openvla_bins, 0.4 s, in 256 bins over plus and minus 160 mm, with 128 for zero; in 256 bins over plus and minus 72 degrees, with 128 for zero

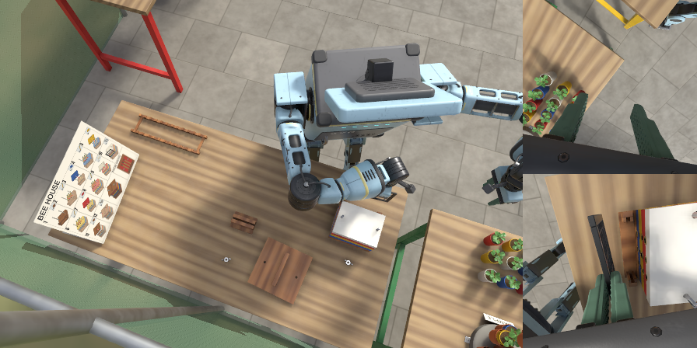R 434 58 1384, 2 33 94, -26 91 -32, 5. L 768 67 1234, 5 34 94, -5 -94 34, 54. Base. Camera 1540, -3 -33 -94

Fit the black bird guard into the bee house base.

108 158 129 128 132 135 0 130 135 131 128 126 127 124 128 128 128
